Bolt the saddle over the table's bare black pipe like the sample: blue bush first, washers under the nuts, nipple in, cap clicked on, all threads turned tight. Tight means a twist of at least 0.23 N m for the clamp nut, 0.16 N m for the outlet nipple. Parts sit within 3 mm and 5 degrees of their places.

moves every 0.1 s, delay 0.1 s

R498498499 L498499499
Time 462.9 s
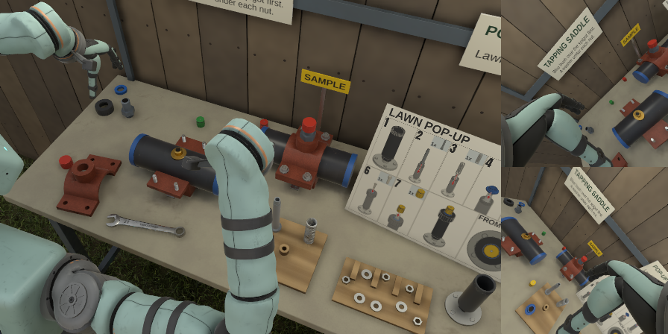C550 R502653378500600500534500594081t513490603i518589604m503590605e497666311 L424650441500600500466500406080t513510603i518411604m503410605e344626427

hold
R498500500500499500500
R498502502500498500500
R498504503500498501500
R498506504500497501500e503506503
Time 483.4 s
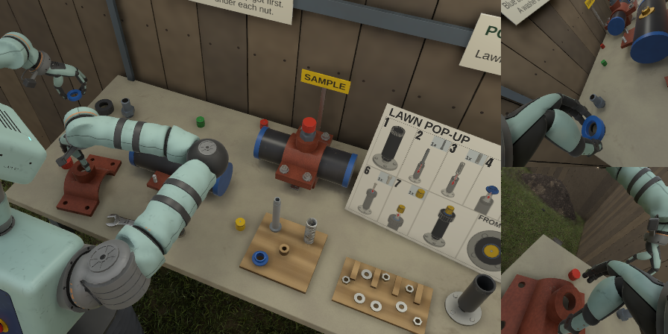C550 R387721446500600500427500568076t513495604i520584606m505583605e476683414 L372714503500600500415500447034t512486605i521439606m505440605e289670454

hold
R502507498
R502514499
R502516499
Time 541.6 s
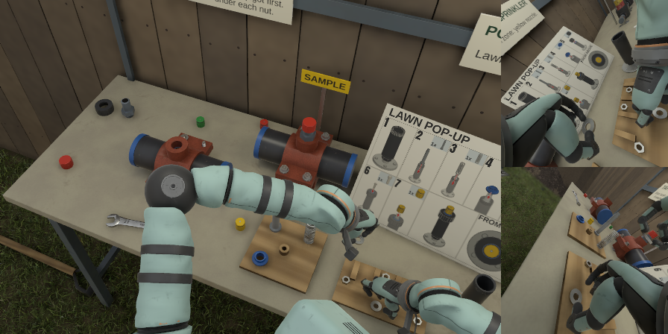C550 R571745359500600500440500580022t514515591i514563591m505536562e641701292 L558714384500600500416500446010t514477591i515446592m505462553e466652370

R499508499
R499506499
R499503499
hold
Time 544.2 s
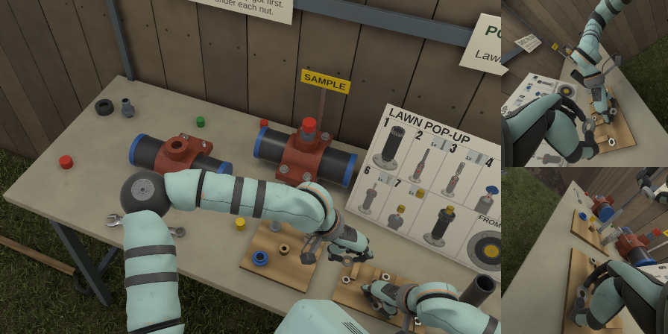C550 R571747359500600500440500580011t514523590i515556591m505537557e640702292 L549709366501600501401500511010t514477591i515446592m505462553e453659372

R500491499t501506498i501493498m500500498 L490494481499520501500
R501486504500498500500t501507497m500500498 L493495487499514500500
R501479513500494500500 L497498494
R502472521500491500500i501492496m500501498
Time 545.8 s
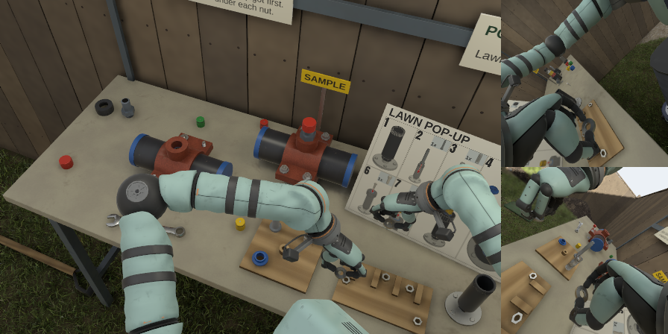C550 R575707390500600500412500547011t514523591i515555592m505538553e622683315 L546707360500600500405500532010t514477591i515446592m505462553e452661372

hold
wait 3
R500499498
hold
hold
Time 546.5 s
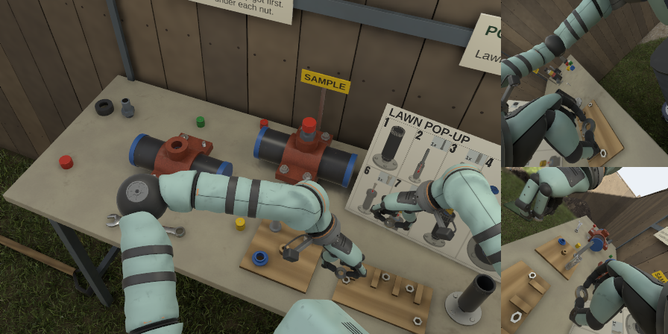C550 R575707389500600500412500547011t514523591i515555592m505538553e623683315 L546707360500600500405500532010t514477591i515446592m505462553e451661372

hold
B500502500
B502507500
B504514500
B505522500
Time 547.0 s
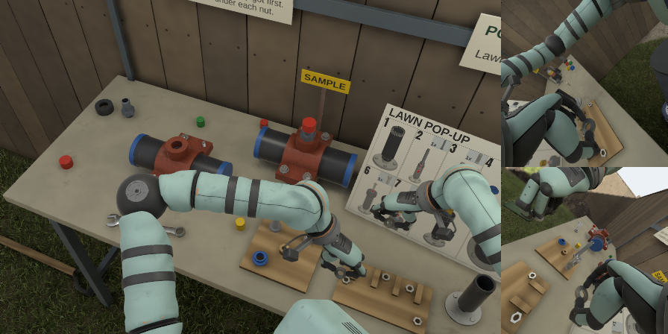C550 R574707390500600501412499547011t514523591i515555592m505538553e620683317 L545707361500600500405500532010t514477591i515446592m505462553e449661374

B506530500
B508537500
B510543499
B511548499
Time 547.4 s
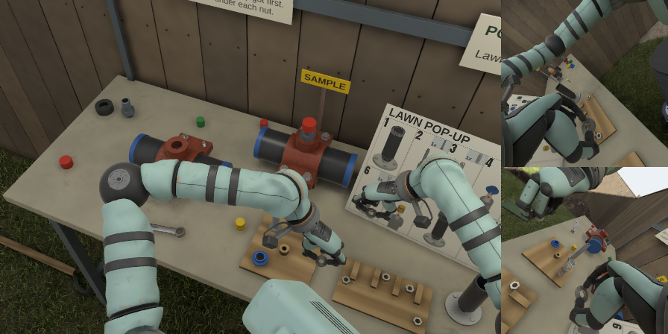C550 R562707399500600500412500547011t514523591i515555592m505538553e607683326 L533707370500600500405500532010t514477591i515446592m505462553e436661383

B512555500
B514559500
B515562500
B515564500
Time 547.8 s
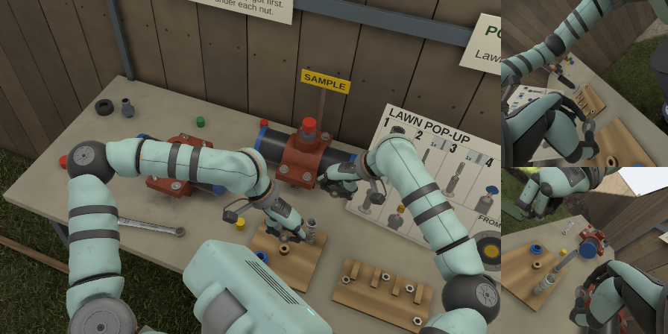C550 R543708414500600500412500547011t514523591i515555592m505538553e586683341 L513707384500600500405500532010t514477591i515446592m505462553e415661398

B515567500
B515568499
B515568499
B515568500
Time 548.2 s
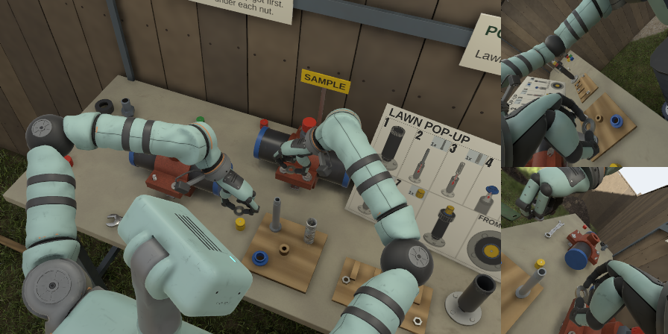C550 R517707431500600500412500547011t514523591i515555592m505538553e561683359 L487707402500600500405500532010t514477591i515446592m505462553e390661416

B515567500
B515564500
B514560500
B513557500
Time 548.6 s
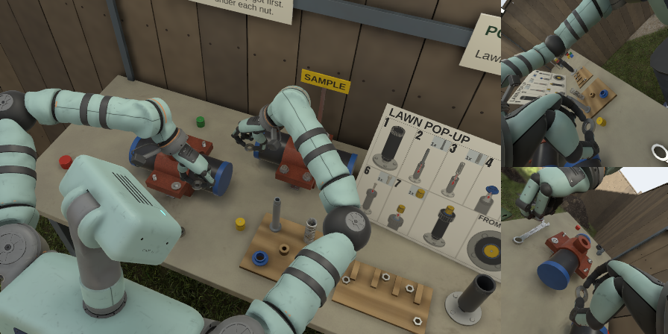C550 R493707449500600500412500547011t514523591i515555592m505538553e538683376 L463707420500600499405500532010t514477591i515446592m505462553e367661433

B512552499
B511547499
B509541500
B508534500
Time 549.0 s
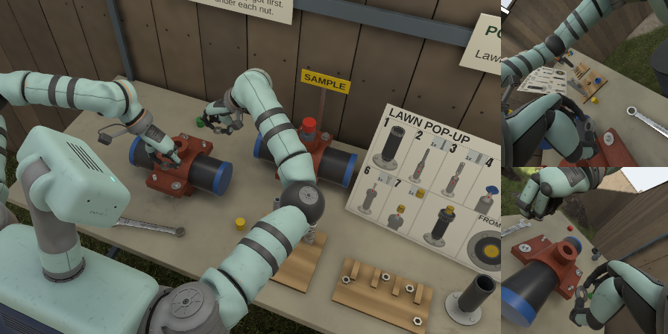C550 R475707462500600500412500547011t514523591i515555592m505538553e520683388 L445707433500600499405500532010t514477591i515446592m505462553e349661446

B506527500
B504520500
B503512500
B501505500
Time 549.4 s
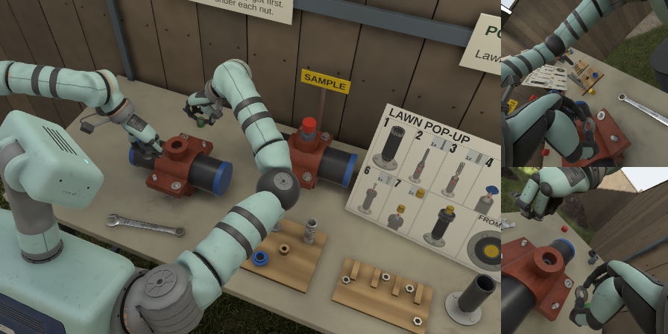C550 R465707468500600500412500547011t514523591i515555592m505538553e513683394 L436707439500600499405500532010t514477591i515446592m505462553e342661452

hold
hold
hold
Rt501507498i501491496m500500499
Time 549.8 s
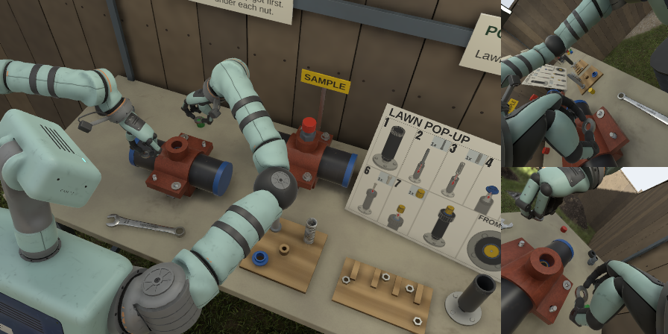C550 R465707468500600500412500547011t514523591i515555592m505538553e512683394 L436707439500600500405500532010t514477591i515446592m505462553e341661452

hold
hold
hold
R501509498 L501509498t502492497i501509495
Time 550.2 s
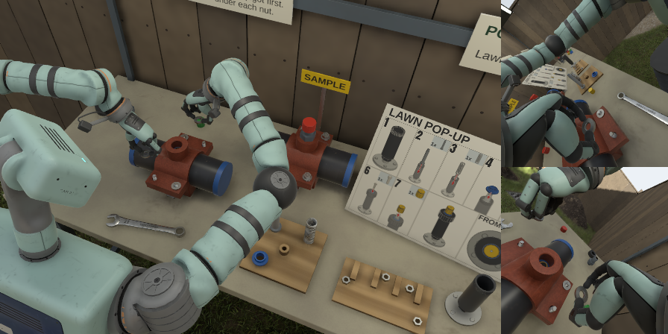C550 R465707469500600500412500547011t515522591i515554591m505538552e512683394 L435707440500600500405500532010t514477591i515446592m505462553e341661452

R502520497 L503520497
R503523498 L503523497
R503520498 L503521498
R502517497 L502518498501499500500
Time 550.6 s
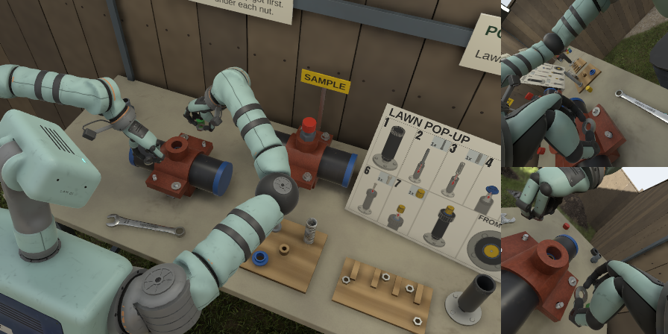C550 R466715468500600500412500547011t515522591i515554591m505538552e513687393 L437714439500600500405500532011t515478591i515446591m505462553e343665453

R501514497 L501514497
R500507498 L501508497
R500502499
R500499499
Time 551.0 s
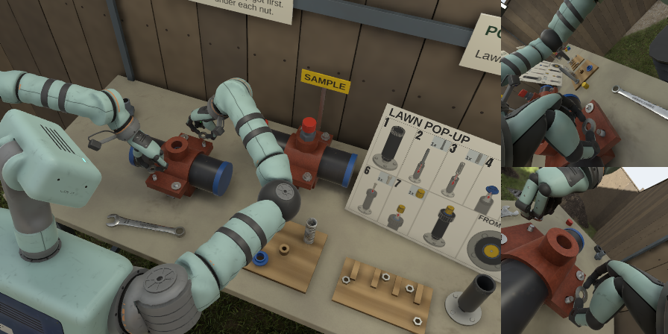C550 R467721468500600500412500547011t515522591i515554591m505538552e514691392 L438721438500600500405500531011t515478591i515446591m505462553e344668454

hold
hold
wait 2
R499504498503500499500 L499504500
R499510498507500497500 L499510500499500500500
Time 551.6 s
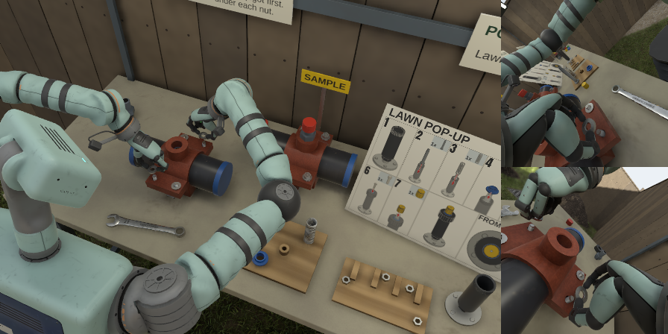C550 R467721468500600501412500547011t515522591i515554591m505538552e515692392 L438722439500600500405500531011t515478591i515446591m505462553e344668454

R499511498507500497500t500509496 L500512499t500491496
R500511498506500498500 L500511499
R500510499 L499510500
R499508499 L499508499
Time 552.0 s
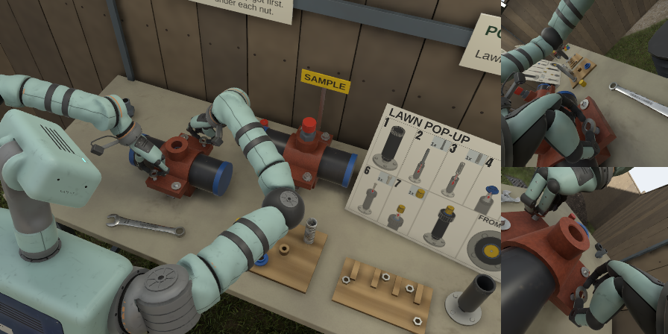C550 R467727468504599510412498547011t514522591i515554591m505538552e517696389 L437727439500600499405500531011t514478591i515446591m505462553e344671455

R499506499 L499506499
R500506498 L500505499
R500505498
hold
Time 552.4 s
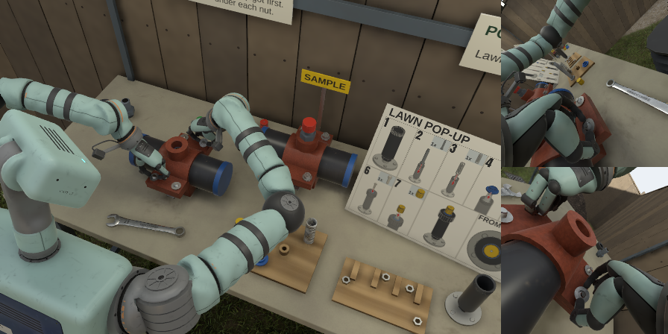C550 R467730468504599510412498547011t513523591i514555591m505538552e517698389 L437730439500600499405500531011t514478591i515446591m505462553e345673455

hold
L499499499
hold
hold
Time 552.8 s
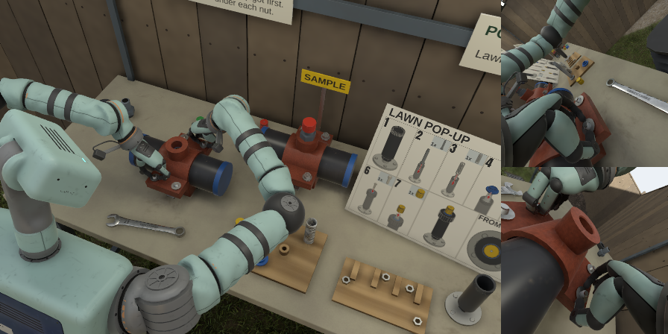C550 R467730468504599510412498547011t514522591i515555591m505538552e517698389 L437730439500600499405500531011t514478591i515446591m505462553e345673455

Rt501506498i501494498 Lt499493497i501507497
Rt500502499i500498499 Lt500498499i501502499
Rt500499500i500501500 Lt500501500i500499500
Rt500498500 Lt500502500
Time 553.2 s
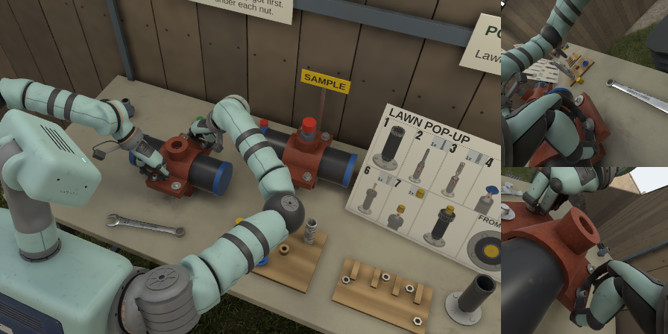C550 R467730468504599510412498547011t514522591i514555591m505538552e517698389 L437731439500600499405500531011t514478591i515446591m505462553e344673455

Rt500497500i500502500 Lt500503500i500498500
Rt500496500i500505500m500499504 Lt499504500i499495500m500500501
Rt500498500i499504500m500500505 Lt500503500m500501505
Rt500499500m500500505 Lm500500505
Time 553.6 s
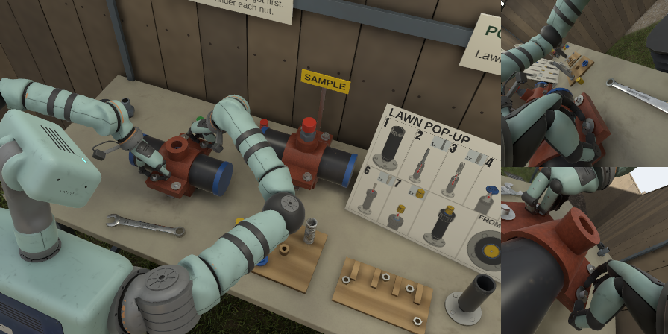C550 R467730468504599510412498547016t514519591i514558592m505537554e517698389 L437731439500600499405500531016t514481591i514442591m505462554e344673455

Rm500500505 L500498499t500500499m500500505
R500495499m500500505 L500495499i500499500m500500505
R500490499m500500504 L500490499
R499485499 L499485499e500490498
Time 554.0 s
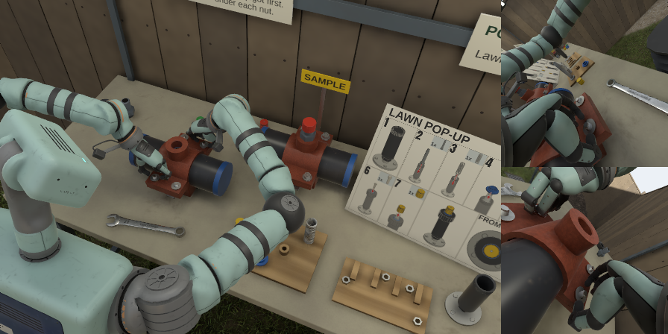C550 R467729468504599510412498547017t513519591i514560592m505537561e517697389 L437729439500600499405500531018t514482590i514440591m505463561e344672455

R499481499 L499480499e499490498
R500473497 L500472499e500488497
R502466495 L503465500
R506459488 L508460503500499500500
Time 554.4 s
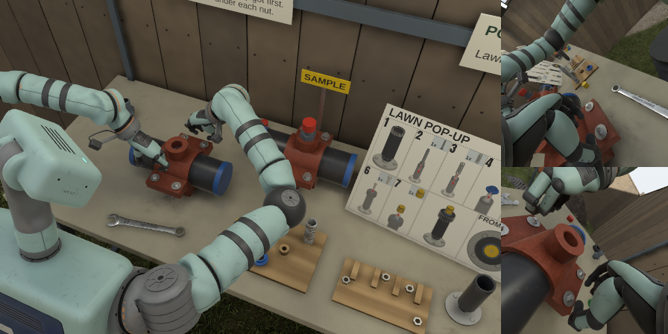C550 R467720467504599510412498547017t513519591i514560592m505537562e517693389 L438719439500600499405500531018t514482590i514440591m505463562e344668454

R510460479500501500500 L511463506500495500500
R517468469499505501500 L511473505500486500500
R522479461497509502500 L509485504500476500500
R524488456496511502500 L509491504501470500500
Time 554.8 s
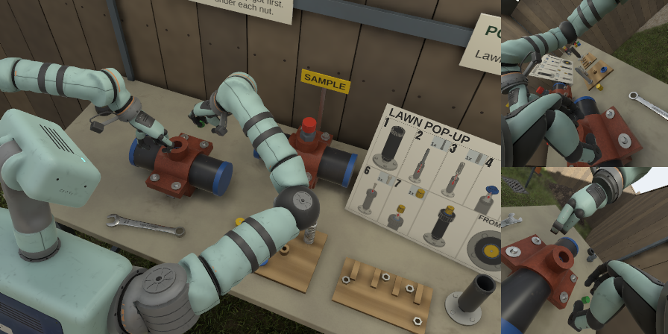C550 R474705455503600509416498554017t513519591i514560592m505537562e526683379 L442706442500600499401500511018t514482590i514440591m505463562e347657451

R524495455496512502500 L510492504501467500500
R523499457496512502500 L511493505500465500500e517468485
R521499461496511502500 L511495506500464500500e523470484
R519499465496509502500 L511496507500464500500
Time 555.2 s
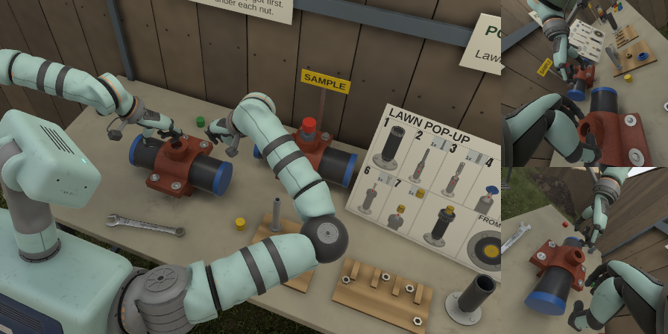C550 R485703436502600504426499568017t514519591i514560592m505537562e535679359 L447704445500600499408499460018t514482590i514440591m505463562e353644445

R516499470497508502500 L511497507501464500500
R512499476497507501500 L511498507501465500500
R509499481498505500500 L511499506501466500500
R505499489499503500500 L509499506500469500500
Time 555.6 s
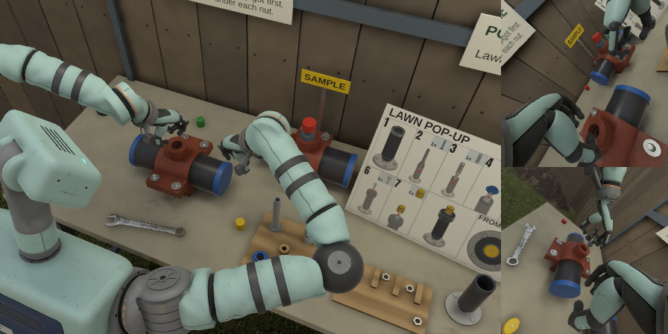C550 R491703426500600501434500575017t513519591i514560592m505537562e538676345 L453703448500600499441500419018t514482590i514440591m505463562e368634437

R501499496 L507499505500474500500
L503499502501485500500
L500499500
hold
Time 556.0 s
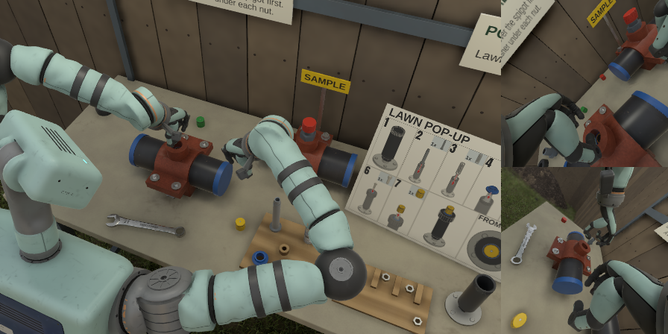C550 R492704425500600500435500576017t513519591i514560592m505537562e538676344 L455703450500600500463500407018t514482590i514440591m505463562e376631432

R498498499 L498499499500500500500
hold
hold
hold
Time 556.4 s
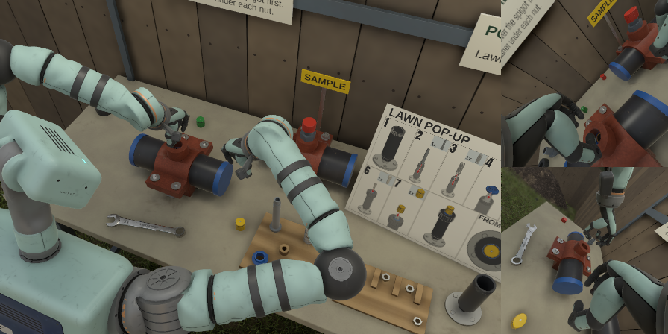C550 R492704425500600500435500576017t513519591i514560592m505537562e538676344 L455704450500600500463500407018t514482590i514440591m505463562e376631432

hold
R498498500
hold
R498498500
hold
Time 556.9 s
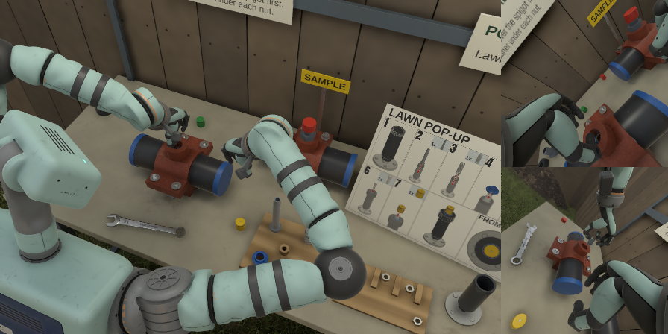C550 R491703425500600500435500576017t513519591i514560592m505537562e538676344 L455704450500600500463500407018t514482590i514440591m505463562e376631432

hold
hold
B499496500
B497488500
B495480500
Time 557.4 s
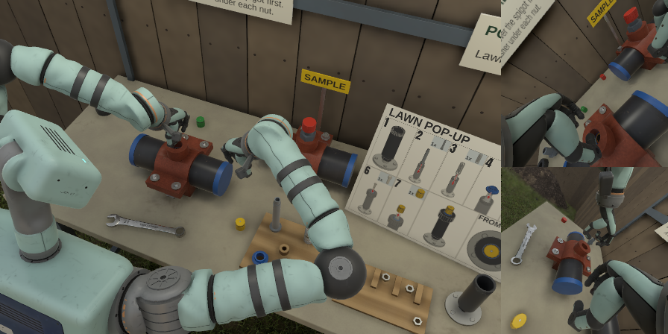C550 R492703424501600500435501576017t513519591i514560592m505537562e540676343 L456704449500600500463500407018t514482590i514440591m505463562e378631430

B494472500
L502498497 B492465500
B490458501
B489451501
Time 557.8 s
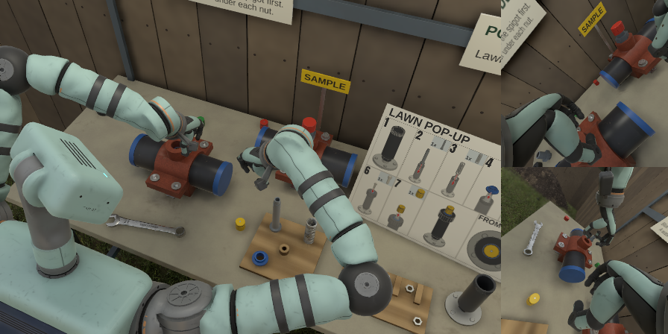C550 R503703416500600500435500576017t513519591i514560592m505537562e548676337 L467704441500600500463500407018t514482590i514440591m505463562e386631424

B487446500
B486442500
B486437500
B485434501
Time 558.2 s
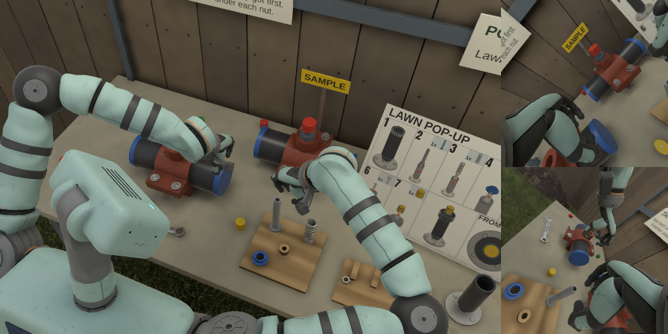C550 R526703399500600500434500575017t513519591i514560592m505537562e573676319 L490703424500600500463500407018t514482590i514440591m505463562e411631406

B484433501
B484433500
B484433500
B485434500
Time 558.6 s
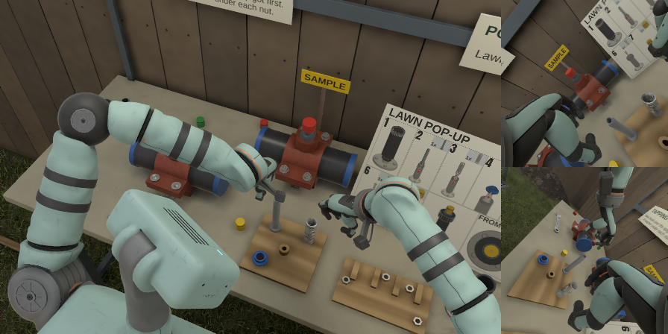C550 R548703384500600500434500575017t513519591i514560592m505537562e592676305 L512704408500600500463500407018t514482590i514440591m505463562e429631392

B485435501
B486439501
B487443500
B488448500
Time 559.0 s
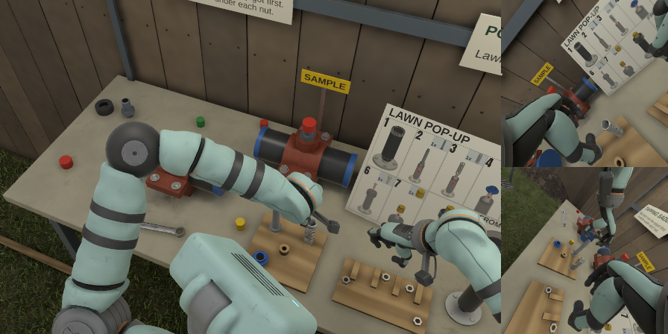C550 R574703365500600500434500575017t513519591i514560592m505537562e620676285 L537704390500600500463500407018t514482590i514440591m505463562e458632372

B489454500
B491461500
B493468500
B494475501
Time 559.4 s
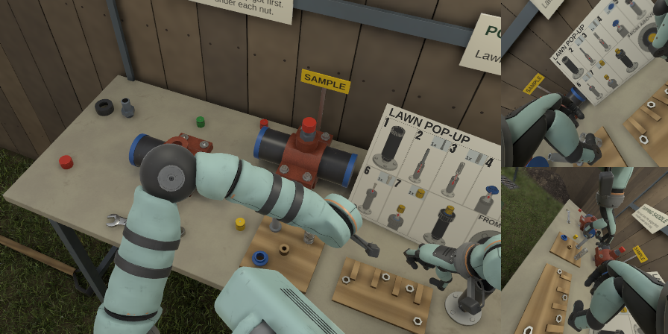C550 R587703355501600500434500575017t513519591i514560592m505537562e635676275 L550703380500600500463500407018t514482590i514440591m505463562e473632361

B496483500
B498492500
hold
hold
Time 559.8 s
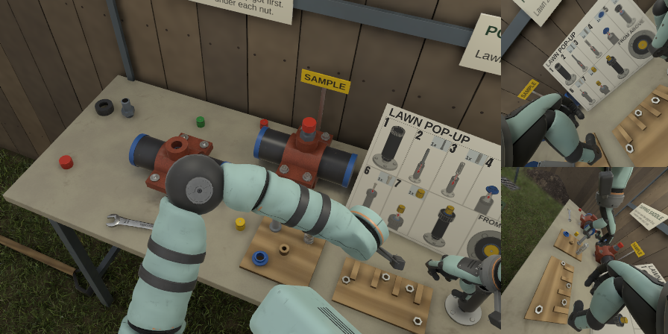C550 R593704352500600500434500575017t513519591i514560592m505537562e639676272 L556704377500600500463500407018t514482590i514440591m505463562e476632358

hold
hold
hold
hold
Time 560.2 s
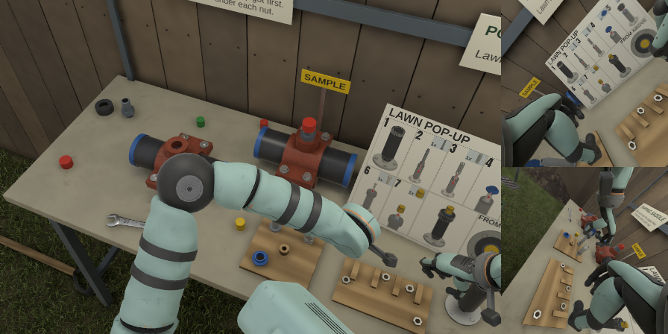C550 R592703352500600500434500575017t513519591i514560592m505537562e639676272 L555704377500600500463500407018t514482590i514440591m505463562e476632358

hold
hold
hold
R499501499t500501500i500499500 L499501499
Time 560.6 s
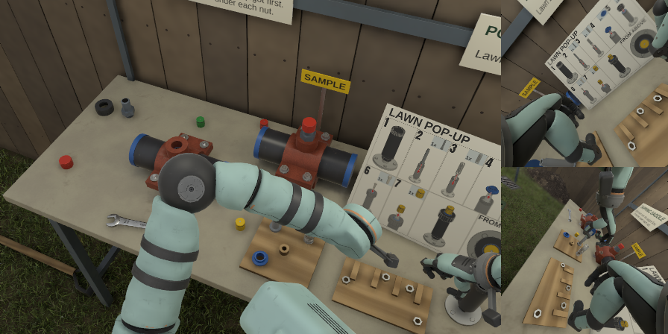C550 R592703352500600500434500575017t513519591i514560592m505537562e639676272 L555704377500600500463500407018t514482590i514440591m505463562e476631358

R500511498t500502499i500498499 L500511498t500499500i500501500
R500523498t501505499i501496499m500500498 L499523498t500496499i500504499m500500499
R499532498t500501500i500499500m500499500 L499532498t500499500i500501500m500500501
R498537498i500501501m500500501 L499537498t500496499i500503499m500500499
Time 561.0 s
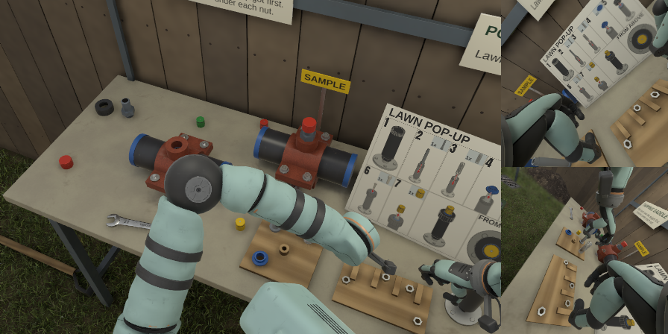C550 R592713352500600500434500575013t514522590i514557591m505537561e640679270 L555713376500600500463500407014t514480590i514442591m505463562e480635360

R499536498 L499536498t500500501i500499501m500500501
R499532497t500499500 L499533498
R499529497 L499529498
R499526498 L499525498
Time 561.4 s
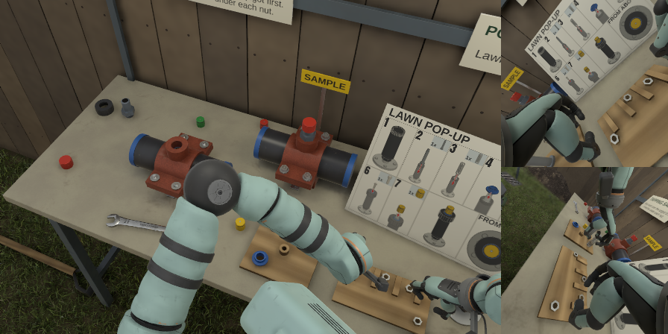C550 R592728351500600500434500575015t514520590i514559592m505537563e640685269 L556729376500600500463500407014t514479591i514441592m505463562e486642363

R499521498 L498521498
R499516499 L498517498
R499508499 L499508499
hold
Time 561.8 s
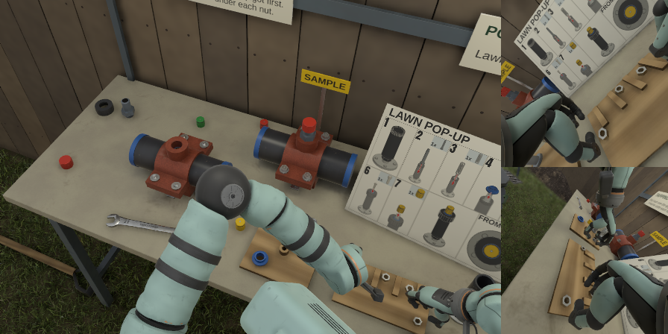C550 R592736351500600500434500575015t514520590i514559592m505537563e640689269 L556736375500600500463500407015t514480591i514441592m505463563e488646365

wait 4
L499499499
hold
hold
R499506499500499500500 L498506499500498500500
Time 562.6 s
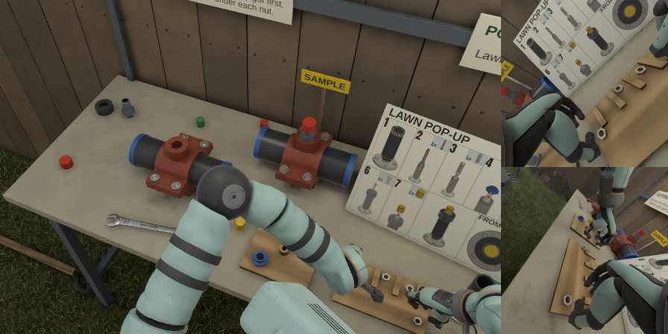C550 R592736351500600500434500575015t514520590i514559592m505537563e640689268 L556736375500600500463500407015t514480591i514441592m505463563e489646365

R499514499500497500500 L498513499500497500500
R499515500500497500500 L499515499500497500500
R499514500 L499514500
R499512499 L499512499
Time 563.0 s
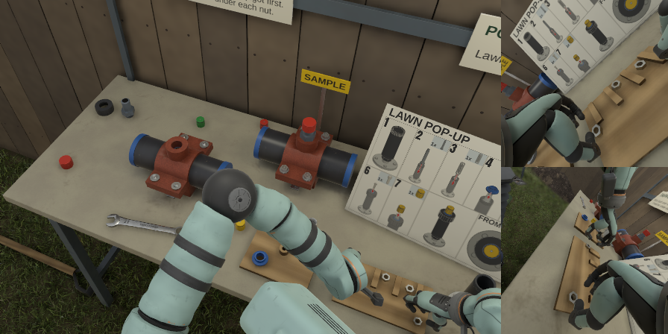C550 R593741351500600500432500573015t514520590i514559592m505537563e640692269 L556741375500600500466500406015t514480591i514441592m505463563e491649365

R498510499 L499510499
R498507499 L499508499
R498505499 L498506499
R499502500
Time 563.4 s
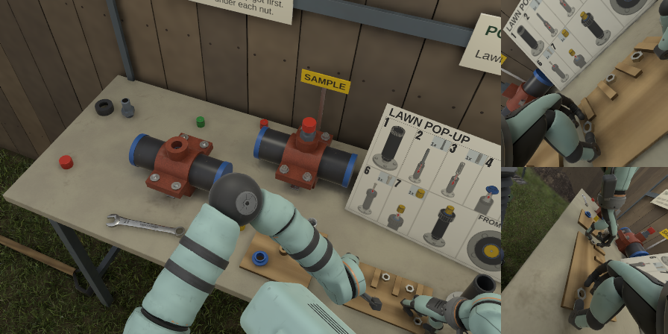C550 R592747350500600500432500573015t514520590i514559592m505537563e640695269 L556747375500600500467500406015t514480591i514441592m505463563e493653366

R499500500
L499499500
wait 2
Rt501503500i500497500 Lt500497500i500503500
Rt501505500i500495500 Lt501495500i501505500
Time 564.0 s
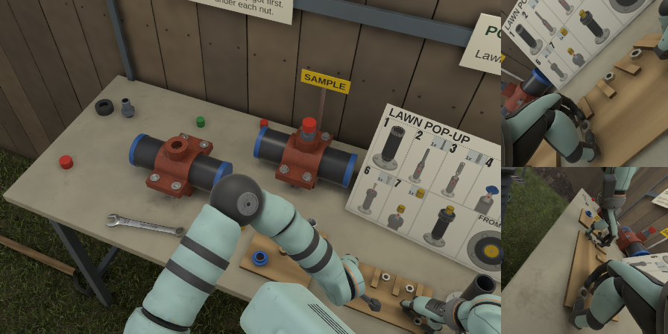C550 R592748351500600500432500573014t514521590i514558592m505537563e640695269 L556747375500600500467500406014t514479591i514442592m505463563e493654366

hold
Ri500495500 Li500505500
Ri501495500 Li500505500
Rt500502500i501495500 Lt500498500i500505500
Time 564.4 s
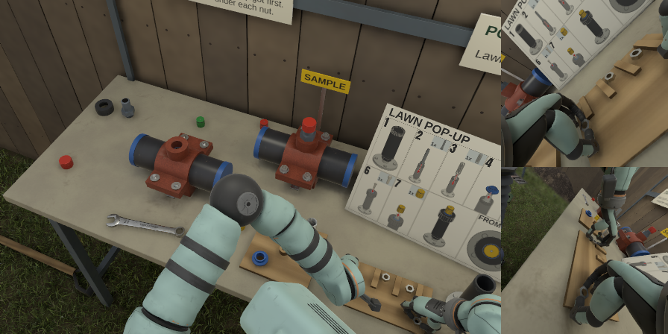C550 R592748351500600500432500573007t515525591i515552592m505537563e640695269 L556747375500600500467500406007t515475591i515448592m505463563e493654366

Rt500499499i500499499m500500499 Lt499501499i500501499
Rt500503498i500497498m500500498 Lt500497498i501503498m500500498
Rt501506497i501495497m500500497 Lt500494496i501505496m500500497
Rm500500497 Lt501494497
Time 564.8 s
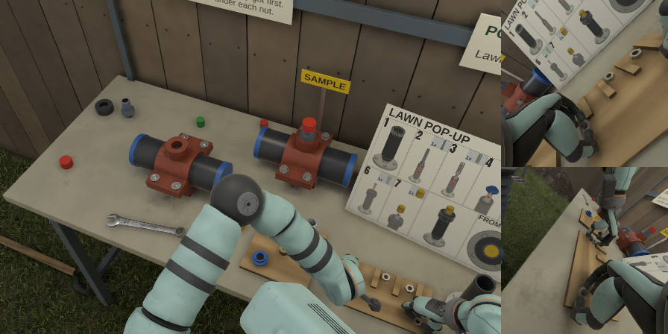C550 R592748351500600500432500573006t515525590i515551591m506537561e640695269 L556748375500600500467500406006t514475590i515449591m505463561e493654366

Rt500507498i501493497m500500497 Lt501493497i501507497m500500497
Rt500507498i501492497m500500497 Lt501493498
Lm500500497
R499497499m500500497 L499498499
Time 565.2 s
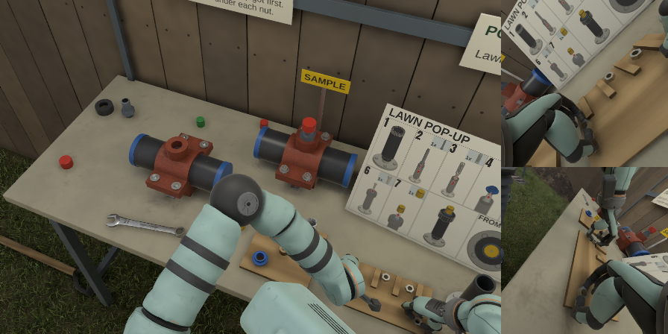C550 R592748351500600500432500573006t515526590i515551592m506537557e640695269 L556748375500600500467500406006t515474590i515449591m505463558e493654366

L499497499
R499497500 L499496499m500500498
R499496500m500500498 L499496500
R499495499 L498495500
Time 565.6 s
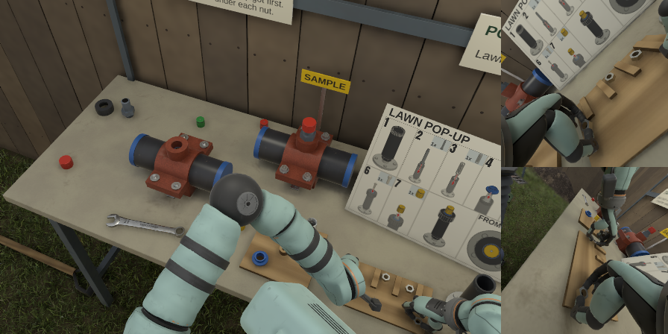C550 R593747351500600500432500573006t515526590i515551592m506537555e640695269 L556747375500600500467500406006t515474590i515449591m505463556e493653366

R499494499 L498494499m500500498
R498492500 L499492499
R496489500500499500500 L499490500500501500500
R488484501500497500500 L498485505500509499500
